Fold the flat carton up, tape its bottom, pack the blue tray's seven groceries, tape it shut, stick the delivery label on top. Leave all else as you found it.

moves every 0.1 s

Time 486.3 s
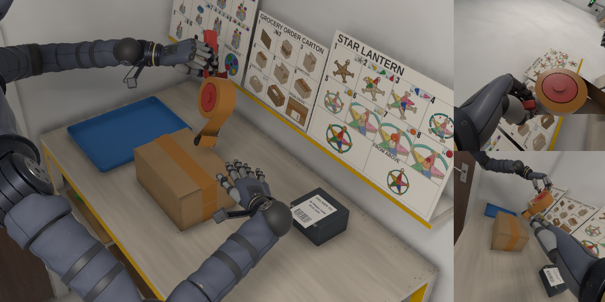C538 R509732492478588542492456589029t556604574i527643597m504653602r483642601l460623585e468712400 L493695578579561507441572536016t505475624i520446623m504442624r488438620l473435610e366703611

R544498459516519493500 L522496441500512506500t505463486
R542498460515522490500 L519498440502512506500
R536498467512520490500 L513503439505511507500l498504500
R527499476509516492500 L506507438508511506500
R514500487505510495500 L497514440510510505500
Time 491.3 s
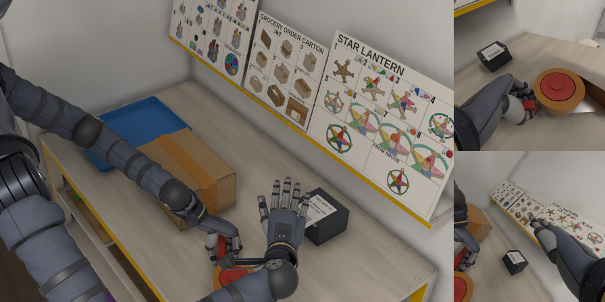C538 R530730475511576564513435575029t556604574i527643597m504653602r483643600l460623585e456716389 L501782496508594466403500476017t504475624i523445623m504441625r489438620l472435610e411726558

Rr499503496 Lt501502500i499496500m500497500r500497500l499498500
Lt501502499i500495500m500496500r500496500l500497500
Lt503504500i500491501m500492501r500492500l500493500
Lt507510500i500484502m500486501r500487501l500489500
Lt508506501i499485502r499489501l500490499
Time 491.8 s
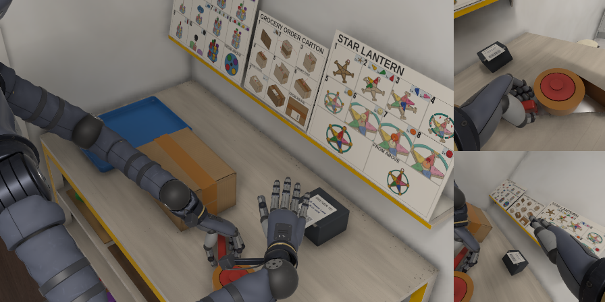C538 R530730475511576564513435575029t556604574i527643597m504653602r482643600l460623585e456716389 L501782496508594467403500476037t509483624i523432625m504430625r489427621l472425610e411726558

Lt507503501m500492500r499494501
Li499495500
Lt502499500i499498500
Lt502499500m500499500
Lt501499500
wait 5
R500500500
hold
hold
R497505502493500507500 L500485500t500503500i500497500m500497500r500497500l501497500
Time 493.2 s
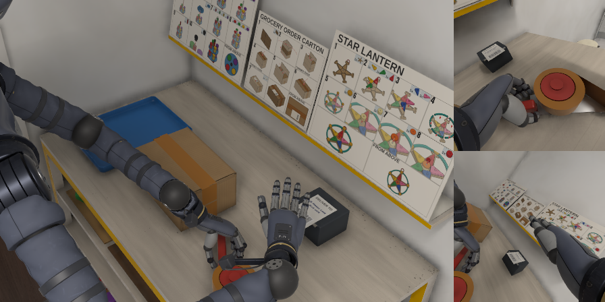C538 R530730475511576564513436575029t556604574i527643597m504653602r482643600l460623585e456716389 L501782496508594467403500476044t515483624i521424625m504424625r488424621l472421609e411726558

R493512504484500515500 L500468502t500495500i500504500m500504500r500504500l501505500
R489518507476501521500 L500454509500501501500t500487500i500512500m500512500r500512500l500513500e507484520
R486524509470505525500 L501448520500503502500t500488500m500512500r500512500l500513500e509477527
R485527509467512524500 L502451535499505504500t500488500i500513500m500512500r500512500l500512500e505474534
R484529509467519520500 L502460548499506506500t501496499i500503499m500502499l500506500e500473538
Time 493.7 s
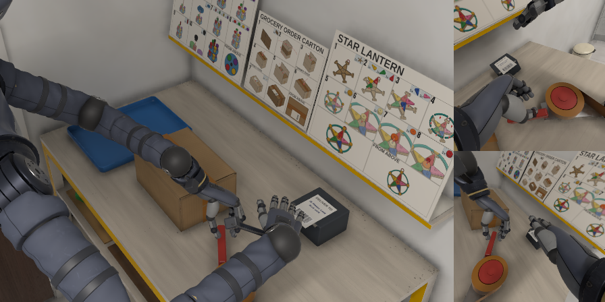C538 R523742477480595524536484592029t556604574i527643597m504653602r482643600l460623585e467704390 L501759504504594466402497480021t515471625i521436626m504435625r488435622l473434609e414717570

R481530508469526513500 L501465554499507506500t502483495i500509497m500505498r500505500l500504500
R480530507471532506500 L499465555498508504500t500497500i500502500m500503500
R481530506477536498500e501511511 L494467555498509503500t501488496i500508498m500504499
R481529506484539491500 L489470556499509501500t499506502i500498501m500501501
R480528505492540485500 L485473556499510499500t500495498i500503499m500502499
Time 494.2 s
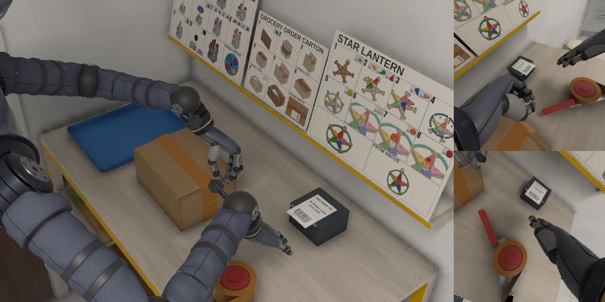C538 R512759479475597493582524552029t556604574i527643597m504653602r482643600l460623585e470707396 L499741534493593464401491495002t516459622i521444624m504440624r488440622l473438609e408704590

R480526504498538482500 L481476555499511498500t501485494i499507497m500505498
R483521503501532483500 L477479555500512495500t500499500i500499500m500501500
R488515502502523486500 L473481554502513493500t501493498i500503499m500502500
R493509501501513492500 L468485553503513491500t500509504i500496502m500497502e456492528
L464489551504513489500t499510503i500497502e451494525
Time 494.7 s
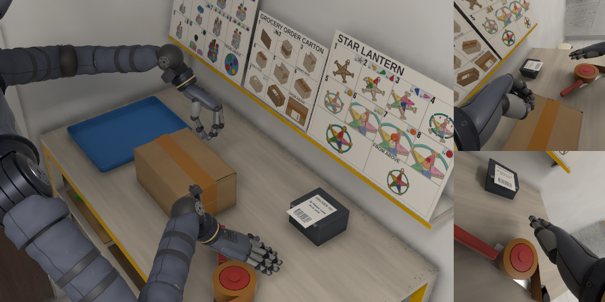C538 R506768481500600500600500504029t556604574i527643597m504653602r482643600l460623585e463719400 L486730564496594467401501517000t516456621i521444624m504443624r488440622l473438609e389699606

L459493548506514487500t499510503e445496521
L455497544508514486500e442496517
L451502540510514485500e437494513
L449506536510514485500
L456507529509512488500
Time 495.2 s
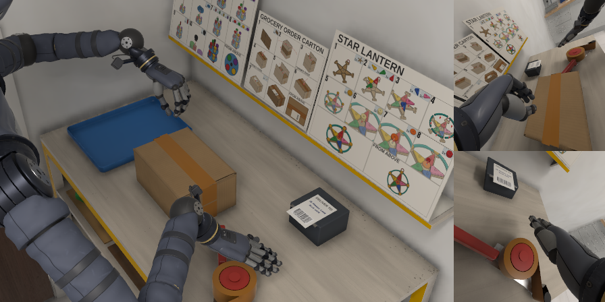C538 R506769481500600500600500504029t556604574i527643597m504653602r482643600l460623585e463719400 L462730588515597481412522543010t515466624i521441626m504440625r488440622l473438609e356696615

L468506520507509491500
L484504510504505495500
L496502503
hold
hold
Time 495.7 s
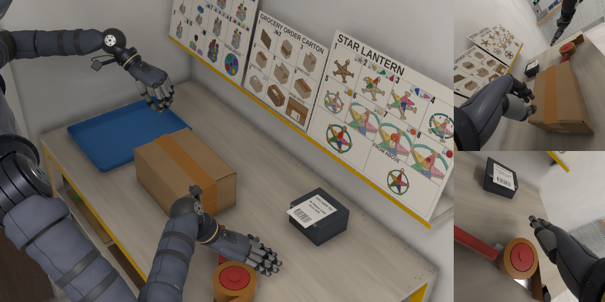C538 R506769481500600500600500504029t556604574i527643597m504653602r482643600l460623585e463719400 L454731593522596486418526551010t515466624i521441626m504440625r488440622l473438609e346694615

Rr500502498
Rt514491503i499498501m500499500
Rt529464517i497494505m500495503r501500499l501500500
Rt523429533i495493506m500486506r503494504l504501499
Rt490403539i495490508m500481505r505489506l507502499
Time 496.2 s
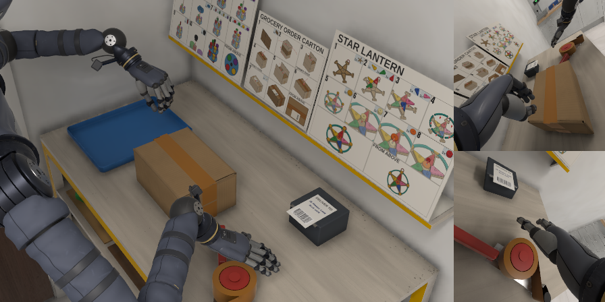C538 R506769481500600500600500504054t582573590i524638602m504647606r483642600l461623585e463719400 L454731593522597486418526551010t515466624i521441626m504440625r488440622l473438609e346694615

Rt444397521i497492505m500487501r504489504l508502498
Rt438425503
Rt455458490m500497499r501497500
Rt479483490
hold
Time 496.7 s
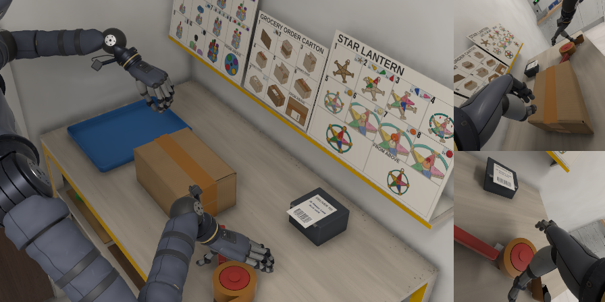C538 R506769481500600500600500504096t519466610i521630607m504631608r487631604l469625584e463719400 L454731593522597486418526551010t515466624i521441626m504440625r488440622l473438609e346694615

R500505500t496505505i500491508m500490508r500491507l503494507
R500515500t498511508i500488510m500487510r500488510l503491510
R499523500t499511508i500487510m500488510r500488510
R499525500t500509505i500493505m500495504r500495504l501496504
R499523500i500495503m500495503r500495503l500496504
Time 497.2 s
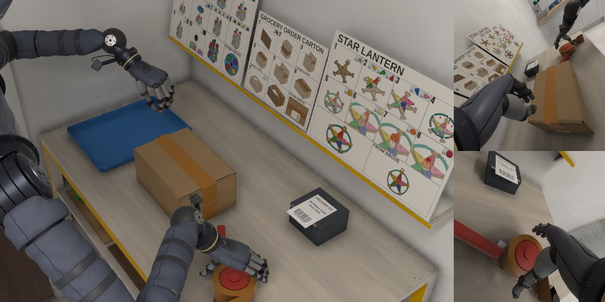C538 R506777481500600500600500504096t515476616i521617617m504618618r488619615l472616593e461722401 L454731593522597486418526551010t515466624i521441626m504440625r488440622l473438609e346694615

R500518500i500495502m500498500
R500511500t500493496i500498501m500497502
Rt500497498r500499501
R500501500t500501500
Rt500507504i500496503m500495503r500496503l500496503
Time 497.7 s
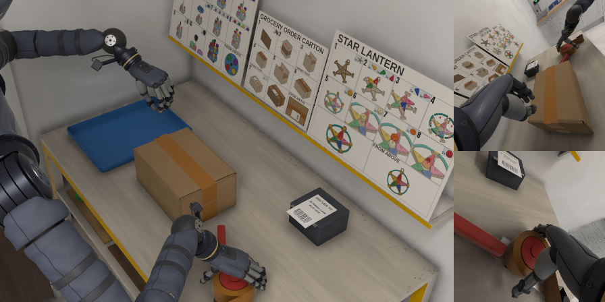C538 R506782481500600500600500504096t515475616i521615619m504615620r488616616l472613596e459724402 L454731593522597486418526551010t515466624i521441626m504440625r488440622l473438609e346694615

Rt500511506i500489506m500488505r500488505l500489507
Rt500511506i500494504m500488505r500487505
Ri500502498m500489502r500488503l500491506
R499501499t500497498m500493501r500493501l501494504
Rt500518505i499486505m500495501r500498500l501498502
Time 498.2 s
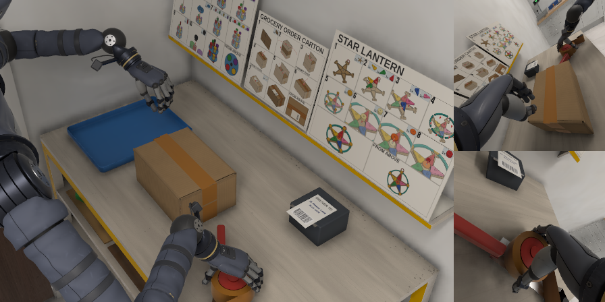C538 R506782481500600500600500504096t516480620i521614620m504605624r488602622l472601604e459724402 L453731593522597486418526551010t515466624i521441626m504440625r488440622l473438609e346694615

Rt500534506i499478508m500489502r500496501
Rt500548504i499472508m500487501r500494501
Rm500485501r500493501
Ri499473506r501493501
Rt499539502m500483501r501492501 L501500500
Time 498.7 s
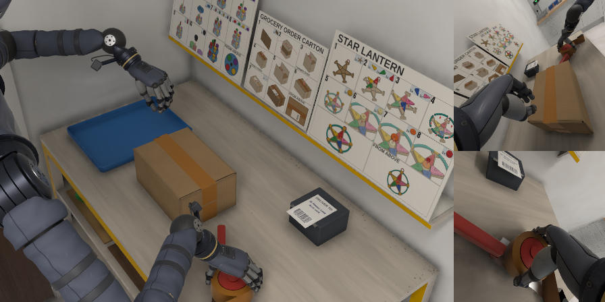C538 R506782481500600500600500504096t517489622i522610622m504605625r487601622l472600605e459724402 L453731593522597486418526551010t515466624i521441626m504440625r488440622l473438609e346694615

hold
hold
R504501499500493500500e504491493
R506501498500483500500t496538501m501481500r502491501
R509500496500474501500
R510500495500467501500
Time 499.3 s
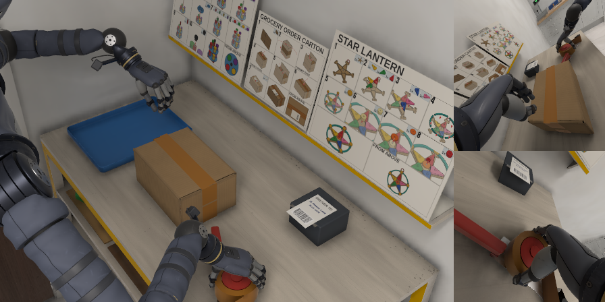C538 R508782480500600500597500526096t518491623i522612621m504606625r487602622l472600605e461718397 L453731594522597486418526551010t515466624i521441626m504440625r488440622l473438609e346694615

R511500494500464500500t493536501i498471507
R511500494500463500500
R512501495500463500500
R512501495501464500500e519469498
R512500495501468500500
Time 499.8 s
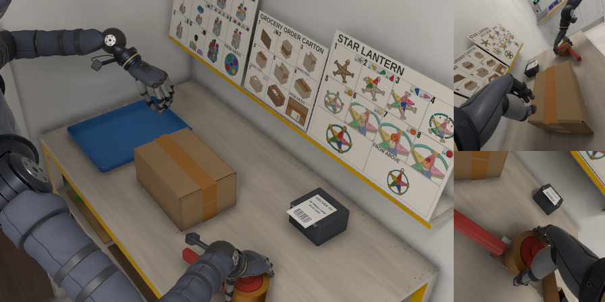C538 R513782478500600500560500580096t516489623i522613621m504607625r487603621l472600605e468703391 L453731593522597486418526551010t515466624i521441626m504440625r488440622l473438609e346694615

R512500494500473500500t493537501m502480501r503489502
R511500495500475500500
R510500495500474500500
R510500496500473500500
R511500496500471500500
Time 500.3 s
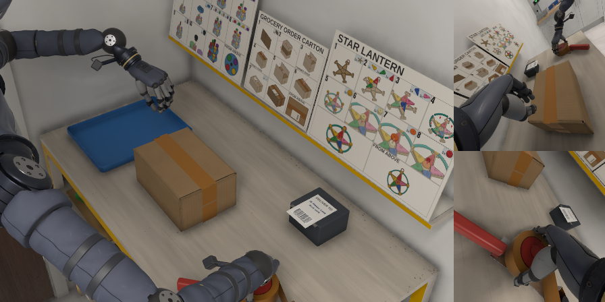C538 R518782475500600500514500599096t515489623i522613621m505607625r487604621l472600605e473699395 L453731593522597486418526551010t515466624i521441626m504440625r488440622l473438609e346694615

R513500496500468500500
R514500496500465500500
R514500497500464500500
R513500497500467501500
R511500497499473501500t494536501i497468507
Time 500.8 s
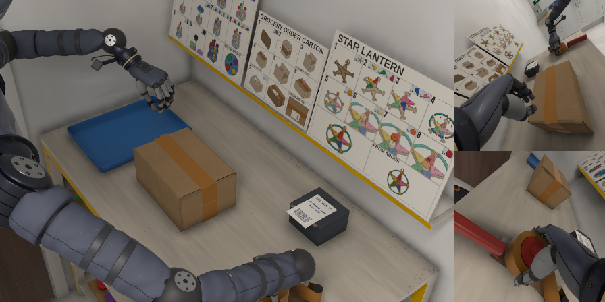C538 R525782473500600501454499589096t515489623i522613621m505607625r487604621l472600605e479705413 L454731593522597486418526551010t515466624i521441626m504440625r488440622l473438609e346694615

R507499498499481500500
R503499499500491500500
hold
Rt496535501i497470507m501479501
hold
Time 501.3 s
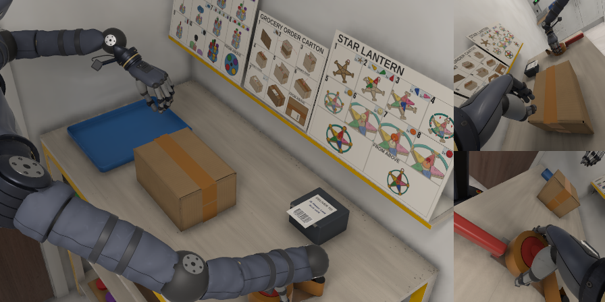C538 R527782473500600500440500580096t513490623i522612621m505608625r487604621l472600604e482705420 L454731593522597486418526551010t515466624i521441626m504440625r488440622l473438609e346694615

Rt498519502i498484505m501488501r502493502
Rt500502500i500498501m500499500r500499500
Rt500498500i500501500m500501500r500501500l500501499
Rt499497499i500501499m500502498r500502500l500503498
Rt499498500i499501499m500503498r500504500l500505497
Rt500497499i499505496m500507496r500508497l500509495
